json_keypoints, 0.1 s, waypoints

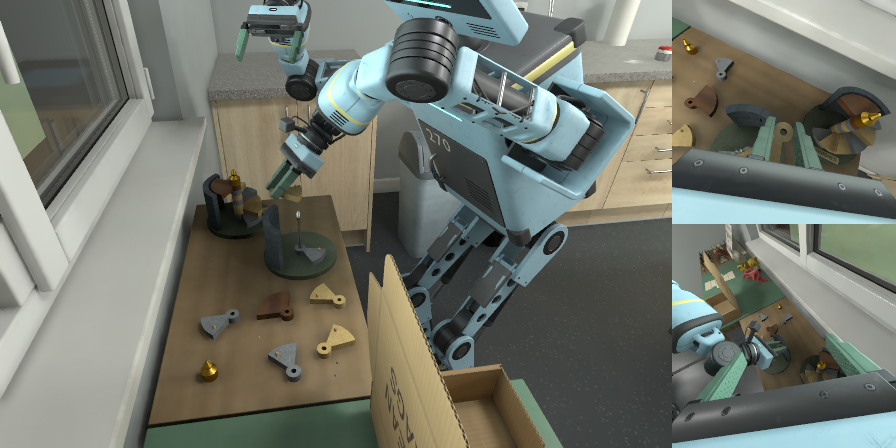R 488 -208 408, 46 67 -58, 82 -57 0, 110. L 535 -61 159, 69 1 -72, 0 -100 -1, 25. Base. Camera 752 765 639, -34 -76 -56, -91 41 0
{"right": {"points": [432.6, -288.5, 477.1, 434.7, -170.7, 408.2, 541.6, -244.6, 407.7]}, "left": {"points": [451.8, -62.1, 245.4, 535.0, -83.7, 158.6, 534.9, -38.6, 159.0]}, "base": [0.0, 0.0, 0.000]}

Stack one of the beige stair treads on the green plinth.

{"right": {"points": [430.8, -288.6, 477.5, 433.4, -170.5, 409.1, 540.1, -244.8, 408.5]}, "left": {"points": [446.9, -63.9, 244.6, 530.1, -69.8, 157.8, 529.3, -49.9, 158.0]}}
